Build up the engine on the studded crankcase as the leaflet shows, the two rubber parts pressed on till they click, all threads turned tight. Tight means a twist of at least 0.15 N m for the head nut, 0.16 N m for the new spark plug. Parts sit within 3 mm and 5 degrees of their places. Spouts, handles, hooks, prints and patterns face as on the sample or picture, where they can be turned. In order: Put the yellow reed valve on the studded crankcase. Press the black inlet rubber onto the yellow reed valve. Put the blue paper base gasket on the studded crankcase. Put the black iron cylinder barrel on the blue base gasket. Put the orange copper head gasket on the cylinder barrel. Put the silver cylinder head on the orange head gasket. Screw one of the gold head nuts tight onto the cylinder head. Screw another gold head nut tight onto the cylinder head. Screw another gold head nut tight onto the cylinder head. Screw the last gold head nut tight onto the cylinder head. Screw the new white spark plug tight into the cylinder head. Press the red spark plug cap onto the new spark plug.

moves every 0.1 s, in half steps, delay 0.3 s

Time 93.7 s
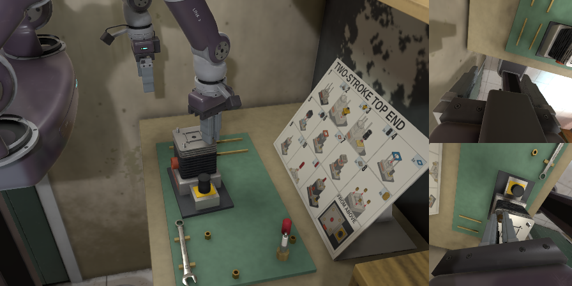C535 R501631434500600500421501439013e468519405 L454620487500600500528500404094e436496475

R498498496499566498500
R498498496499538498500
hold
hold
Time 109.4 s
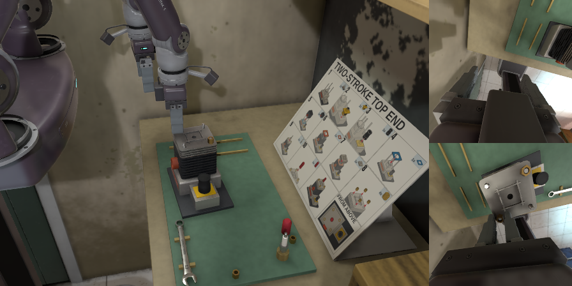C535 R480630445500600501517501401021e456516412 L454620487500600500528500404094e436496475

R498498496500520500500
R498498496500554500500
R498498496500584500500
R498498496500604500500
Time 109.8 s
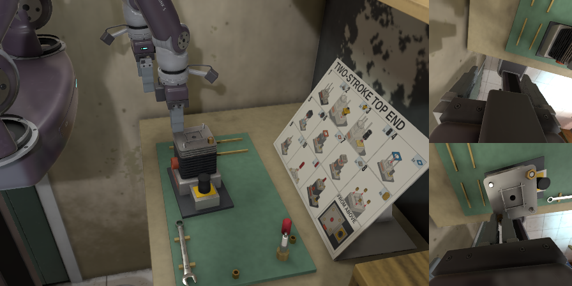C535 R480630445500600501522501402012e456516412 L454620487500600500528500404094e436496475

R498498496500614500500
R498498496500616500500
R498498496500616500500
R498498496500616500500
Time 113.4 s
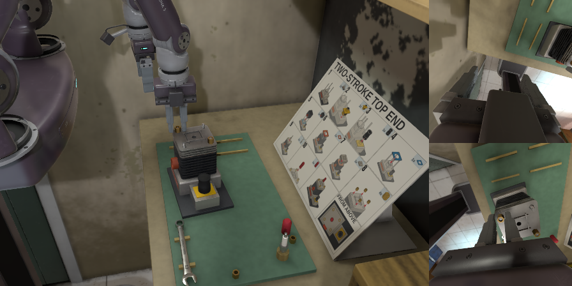C535 R480630445500600500597500525021e456516413 L454620487500600500528500404094e436496475

R497498497500384500500
R497498497500384500500
R499498498500384500500
R499498498500384500500
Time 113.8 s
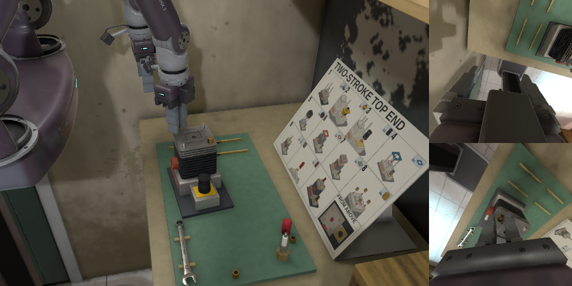C535 R480630445501600500545500589021e456516413 L454620487500600500528500404094e436496475

R499500498500384500500
R498500496500384500500
R498498496500384500500
R499498498500384500500
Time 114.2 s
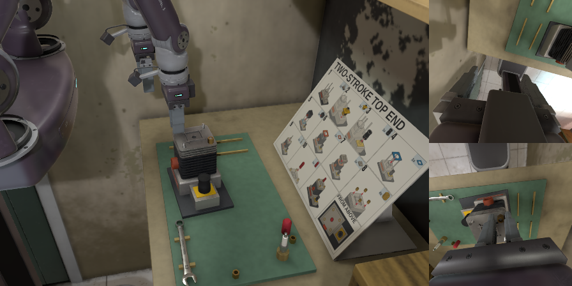C535 R480630445501600500462500593021e456516413 L454620487500600500528500404094e436496475

R499498498500384500500
R499498498500384500500
R499498498500384500500
R497498497500384500500
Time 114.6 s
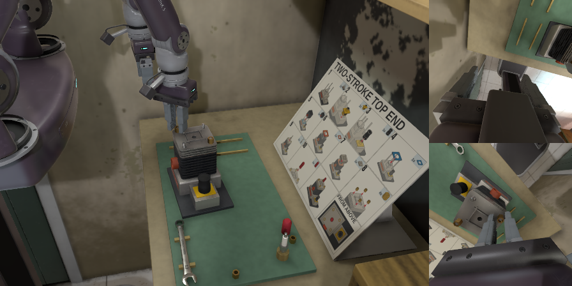C535 R480630445501600501405501532021e456516413 L454620487500600500528500404094e436496475

R497498497500384500500
R499498498499384498500
R499498498499384498500
R499498498500384500500
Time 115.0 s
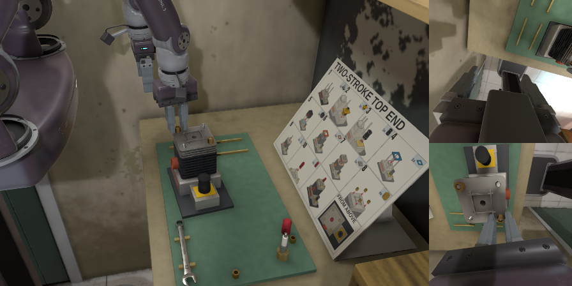C535 R480630445500600501414501450021e456516412 L454620487500600500528500404094e436496475

R498498496500388500500
R498498496500408500500
R497498497500434500486
R497500499500464500500
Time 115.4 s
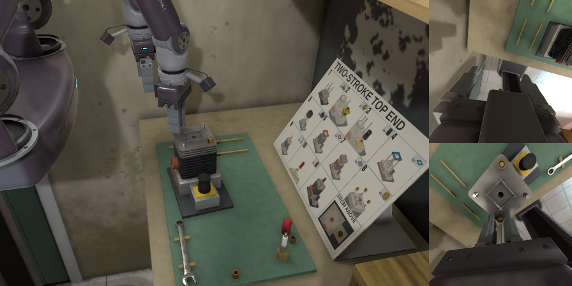C535 R480630445500600501482501402021e456516413 L454620487500600500528500404094e436496475

hold
hold
R498500496500506500500
R498500496500536500500
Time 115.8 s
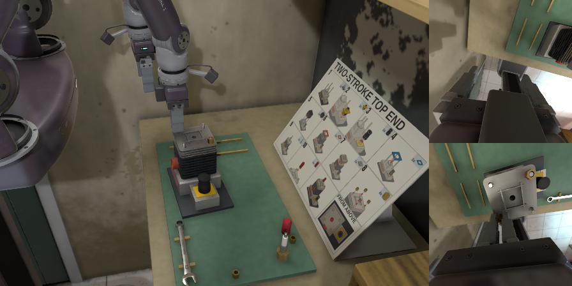C535 R480630445501600501523500403012e456516413 L454620487500600500528500404094e436496475

R498500496500570500500
R498500496500596500500
R498500496500610500500
R498500496502614499500
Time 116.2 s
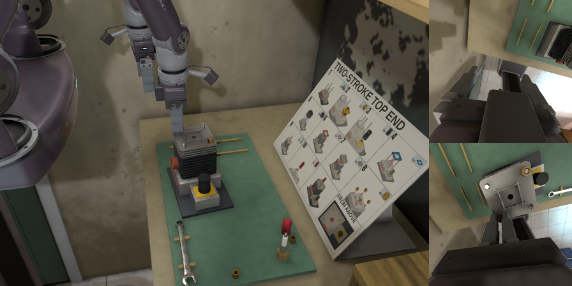C535 R480630445501600501505501400012e456516413 L454620487500600500528500404094e436496475

R498500496502616499500
R498500496500616500500
R498500496500616500500
R498500496500616500500
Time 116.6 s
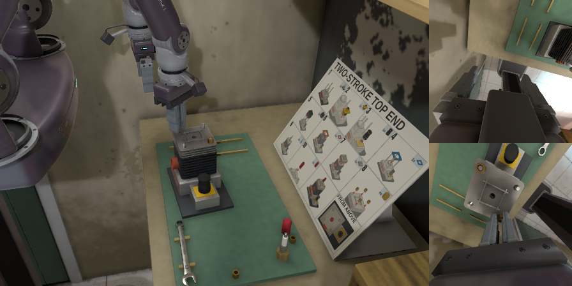C535 R480630445501600501432501427012e456516413 L454620487500600500528500404094e436496475

R498500496500616500500
R498500496500616500500
R498500496500616500500
R498500496500616500500
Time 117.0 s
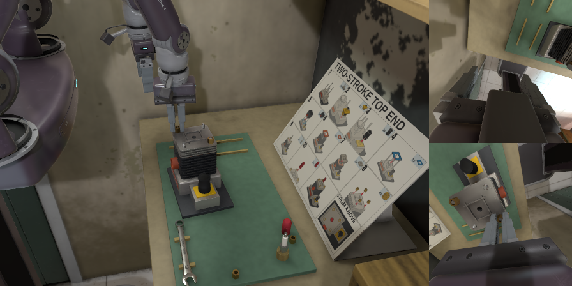C535 R480630445501600501400501503012e456516413 L454620487500600500528500404094e436496475

R498500496500616500500
R498500496500616500500
R498500496500616500500
R498500496500614500500
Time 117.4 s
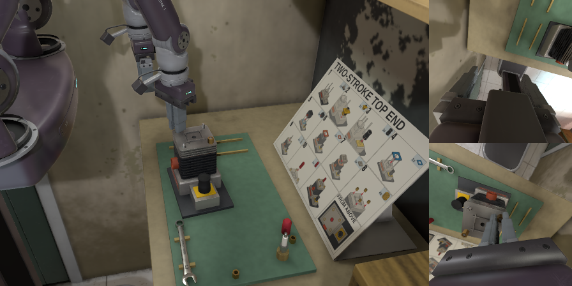C535 R480630445501600501437500578012e456516413 L454620487500600500528500404094e436496475

R498500496500616500500
R498500496500616500500
R498500496500616500500
R498500496500616500500
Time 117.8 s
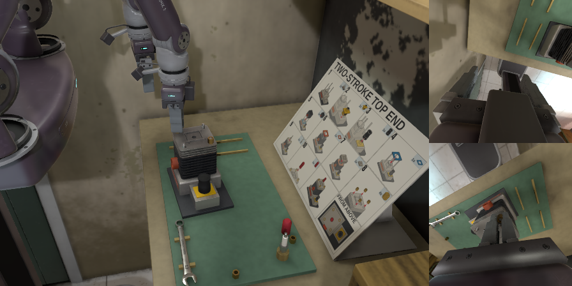C535 R480630445501600500517500599012e456516413 L454620487500600500528500404094e436496475

R498500496500616500500
R498500496500616500500
R498500496500612500500
R498500496500592500500
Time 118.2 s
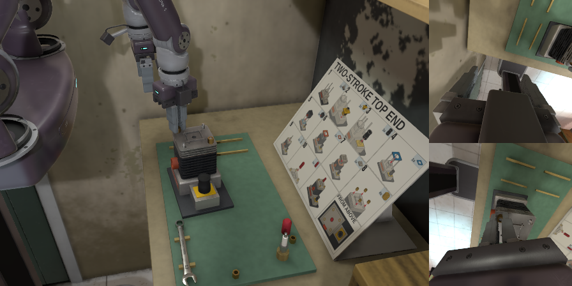C535 R480630445500600500586500552012e456516413 L454620487500600500528500404094e436496475

R498500496500566500500
R498500496500536500500
hold
hold
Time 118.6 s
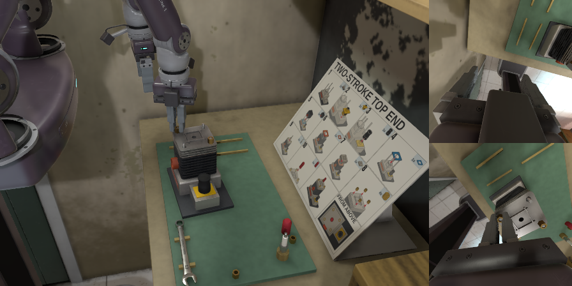C535 R480630445500600501598500481012e456516413 L454620487500600500528500404094e436496475

hold
R498500496500500500510
R498500496500500500509
hold
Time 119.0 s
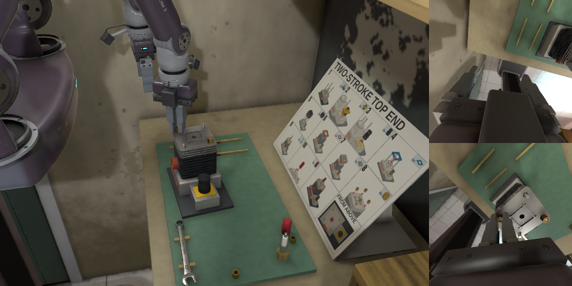C535 R480630445500600501596500470012e456516413 L454620487500600500528500404094e436496475

hold
R498498501500480500500
R497498499500446500500
R499498498500416500500
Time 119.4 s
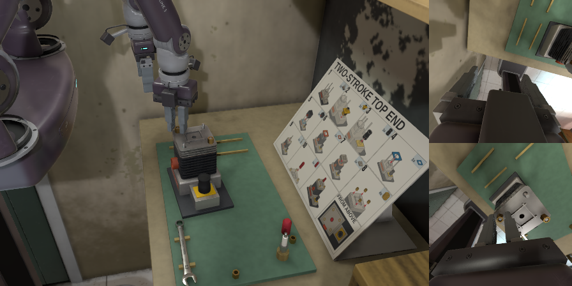C535 R480631445500600501595500470021e456516413 L454620486500600500528500404094e436496475

R498498496500396500500
R498498496502386499500
R499498498502384499500
R499498498500386500500
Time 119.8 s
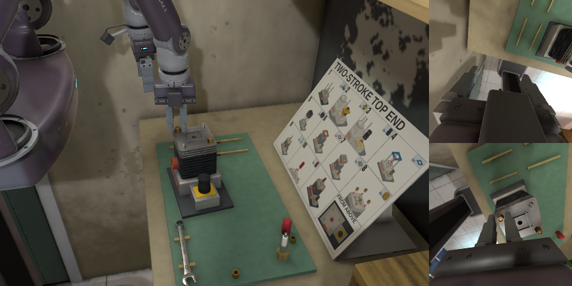C535 R480631445500600500599500515021e456517413 L454620487500600500528500404094e436496475

R499498498500386500500
R499498498500384500500
R499498498500384500500
R497498499500384500500
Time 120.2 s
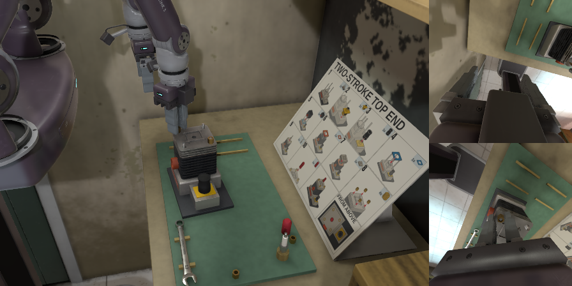C535 R480630445501600500554500584021e456516413 L454620486500600500528500404094e436496475

R497498497500384500500
R498498496500384500500
R499498498500384500500
R499498498500384500500
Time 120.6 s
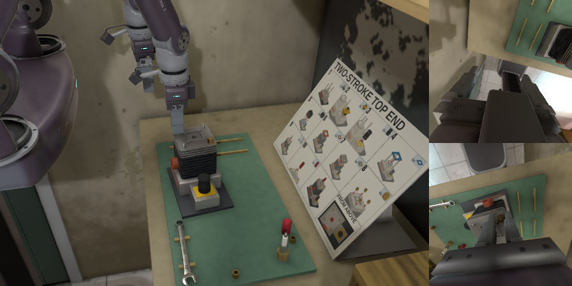C535 R480630445501600501472500596021e456516413 L454620487500600500528500404094e436496475

R499500498500384500500
R498500496500384500500
R498498496500384500500
R499498498500386500500
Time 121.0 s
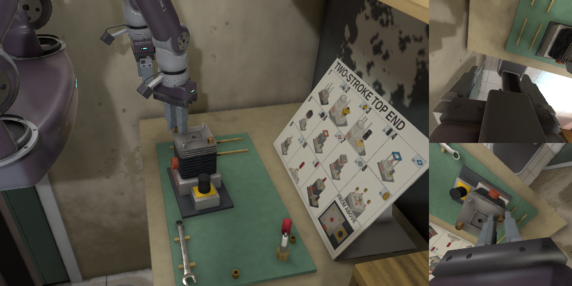C535 R480630445501600501409500542021e456516413 L454620487500600500528500404094e436496475

R499498498500384500500
R497498499500384500500
R497498499500384500500
R498498496502384499500
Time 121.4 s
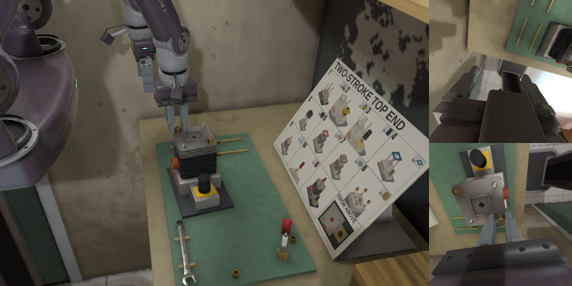C535 R480630445500600501409501459021e456516413 L454620487500600500528500404094e436496475

R498498496502384499500
R498498496500398500500
R499498498500420500500
R499498498500448500486
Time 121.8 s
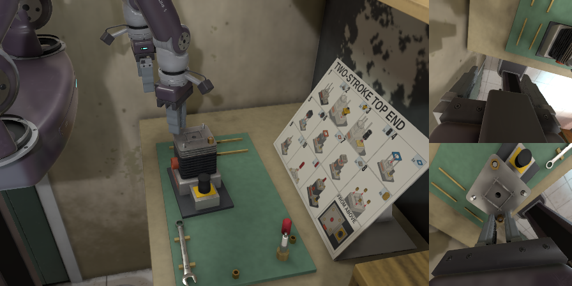C535 R480630445500600501471501404021e456516413 L454620487500600500528500404094e436496475

hold
R498498496500494500500
hold
R498498496500520500500
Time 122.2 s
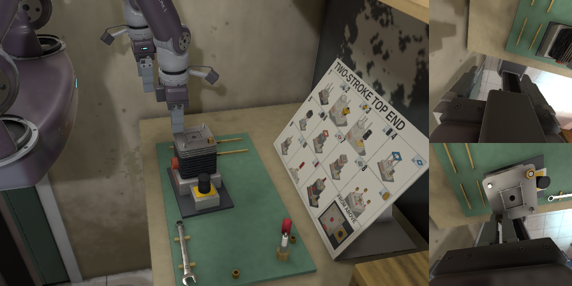C535 R480630445500600501522501402012e456516413 L454620487500600500528500404094e436496475

R498498496500554500500
R498498496500584500500
R498498496500604500500
R498500496499612498500
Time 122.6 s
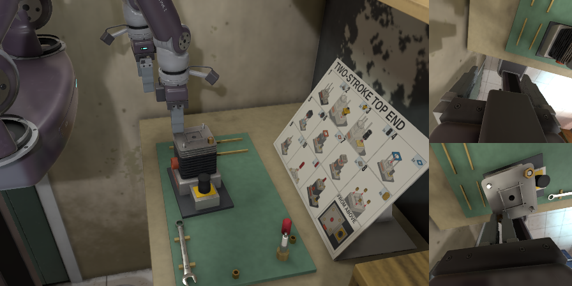C535 R480630445500600501512501401012e456516413 L454620487500600500528500404094e436496475

R498500496499614498500
R498500496500616500500
R498500496500616500500
R498500496499616498500
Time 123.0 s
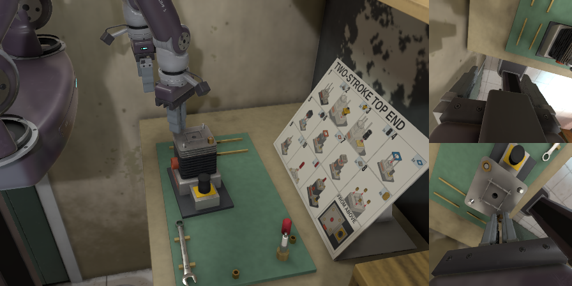C535 R480630445500600501440501420012e456516412 L454620487500600500528500404094e436496475

R499500498500616500500
R499500498500616500500
R499500498500616500500
R499500498500616500500
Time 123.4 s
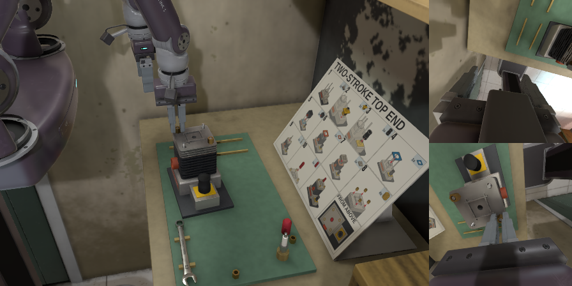C535 R480630445501600501400501493012e456516413 L454620487500600500528500404094e436496475

R499500498500616500500
R498500496500616500500
R498500496500616500500
R498500496500616500500
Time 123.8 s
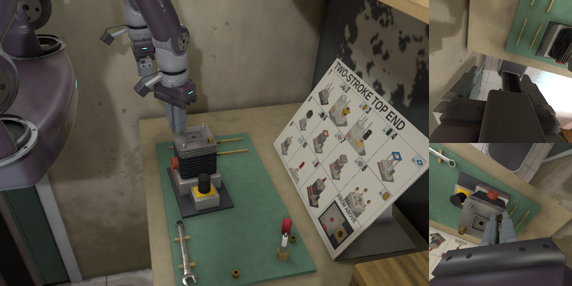C535 R480630445501600501429500571012e456516413 L454620487500600500528500404094e436496475

R498500496500616500500
R498500496500616500500
R498500496500616500500
R498500496500616500500
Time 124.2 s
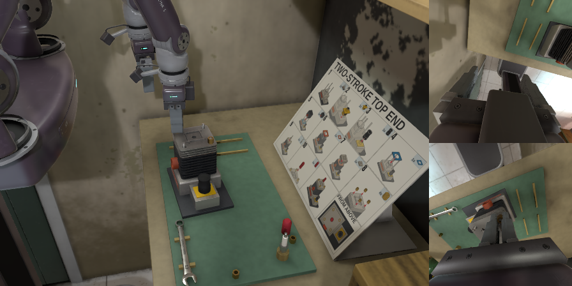C535 R480631445501600501507499600012e456516413 L454620487500600500529500404094e436496475

R498500496500616500500
R498500496500616500500
R498500496500616500500
R498500496500604500500
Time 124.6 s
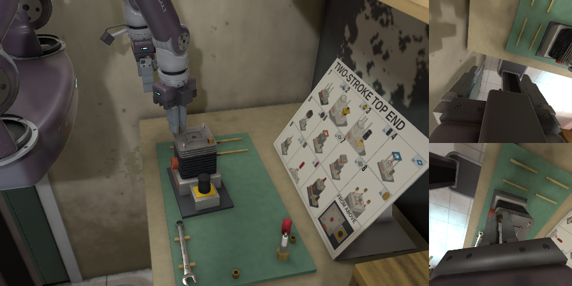C535 R480631445500600501580499561012e456516413 L454620487500600500528500404094e436496475

R498500496500582500500
R498500496500552500500
R498500496500524500500
hold
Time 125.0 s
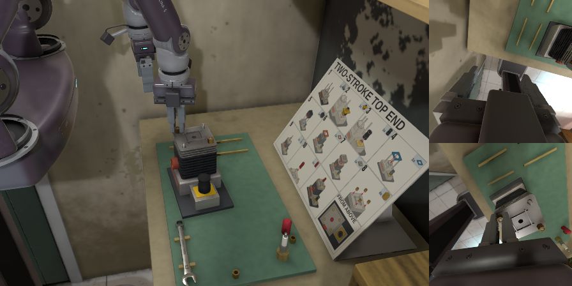C535 R480631445500600501599500487012e456517413 L454620487500600500528500404094e436496475

hold
R498500496500500500510
R498500496500500500509
hold
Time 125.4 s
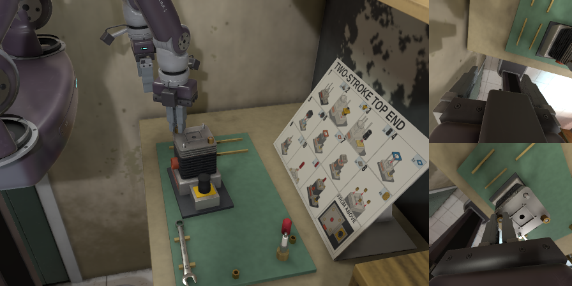C535 R480631445500600501596500470012e456517413 L454620487500600500528500404094e436496475

hold
R497498499500492500500
R497498499500462500500
R499498498500430500500
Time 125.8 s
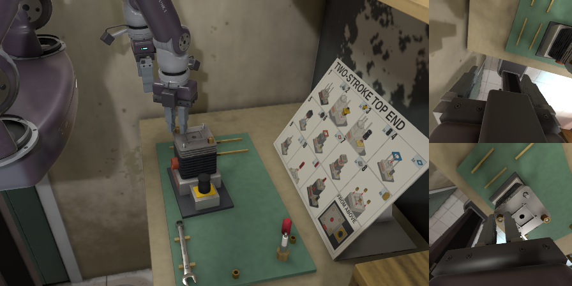C535 R480631445500600500595500470021e456517413 L454620486500600500528500404094e436496475

R499498498500404500500
R498498496500390500500
R498498496500384500500
R499498498500382500500
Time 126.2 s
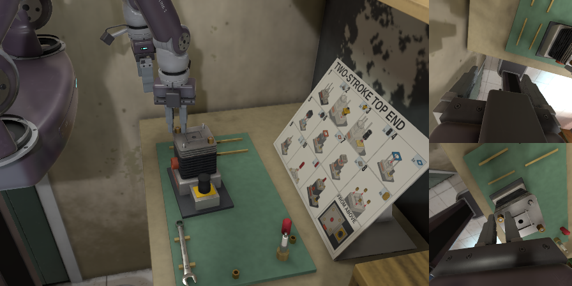C535 R480631445500600500600500505021e456517413 L454620487500600500528500404094e436496475

R499498498500382500500
R499498498500382500500
R498498496501382502500
R499498498501382502500
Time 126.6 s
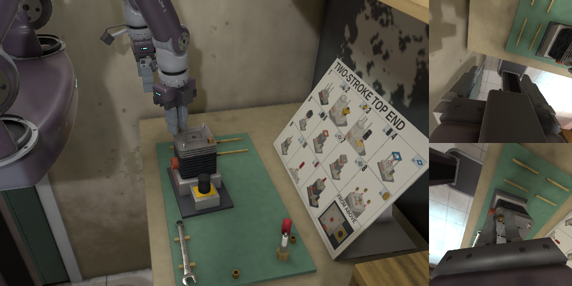C535 R480631445501600500562500579021e456517413 L454620487500600500528500404094e436496475

R499498498500382500500
R497498499500382500500
R497498497500384500500
R498498496500388500500
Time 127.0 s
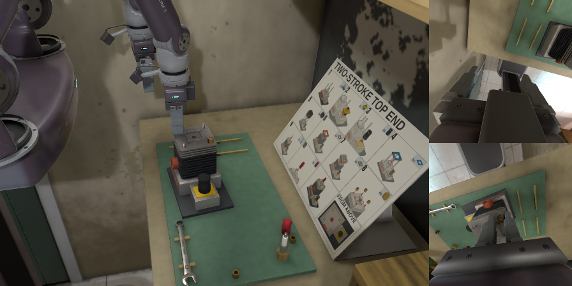C535 R480631445500600500479500598021e456517413 L454620487500600500528500404094e436496475

R499498498500406500500
R499498498500432500486
R499498498500464500500
hold
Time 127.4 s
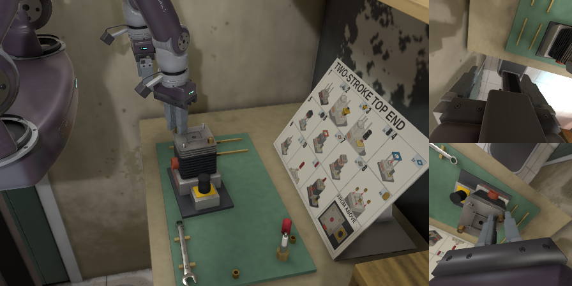C535 R480631445501600501414500551021e456516413 L454620487500600500528500404094e436496475

hold
R498498496500506500500
R498500496499534498500
R498500496499568498500
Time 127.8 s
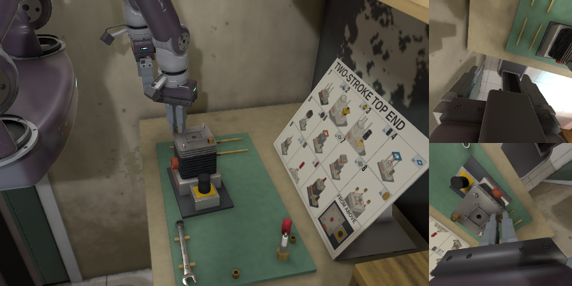C535 R480631445500600501404500529012e456516413 L454620487500600500528500404094e436496475

R498500496499594498500
R498500496499608498500
R498500496499612498500
R498500496499614498500
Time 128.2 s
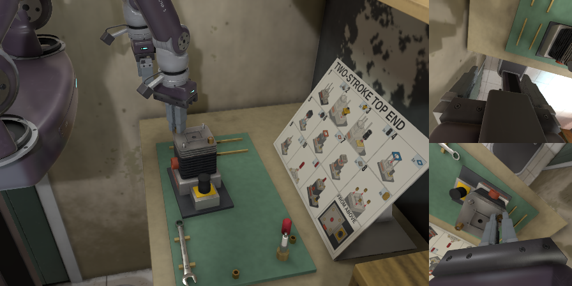C535 R480631445500600501419500559012e456516413 L454620487500600500528500404094e436496475

R498500496500614500500
R498500496500616500500
R498500496500618500500
R498500496500614500500
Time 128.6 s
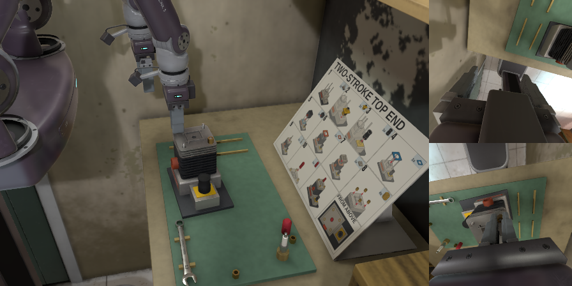C535 R480631445501600500487500599012e456517413 L454620487500600500528500404094e436496475

R498500496500594500500
R498500496499570498500
R498500496499540498500
hold
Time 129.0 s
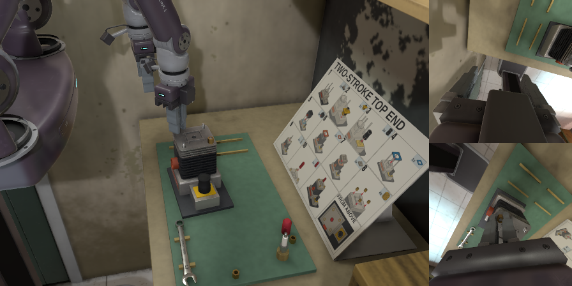C535 R480631445500600500562500579014e456517413 L454620487500600500528500404094e436496475

R498500496500506500500
hold
R498500496500502500510
R498500496500502500507
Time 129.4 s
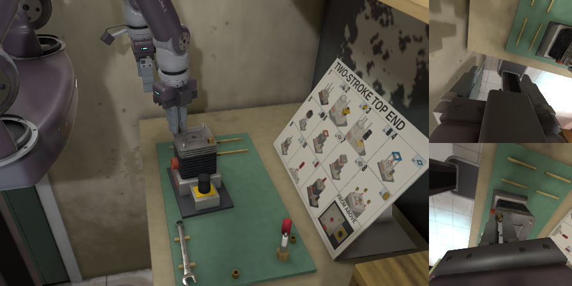C535 R480631445500600500578500563014e456517413 L454620487500600500528500404094e436496475

R499498498
hold
R497494499
R497478497
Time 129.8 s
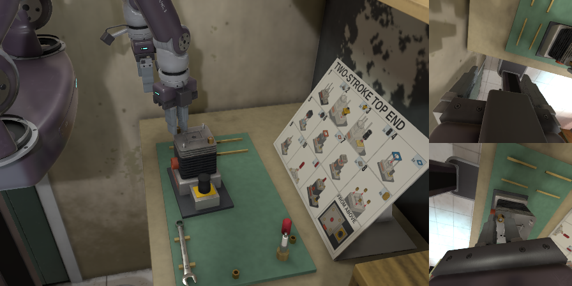C535 R480631445500600500579500562021e456517413 L454620487500600500528500404094e436496475

R502460495502494499500
R526454474502462499500
R551458452500428500500
R566474437498406501500
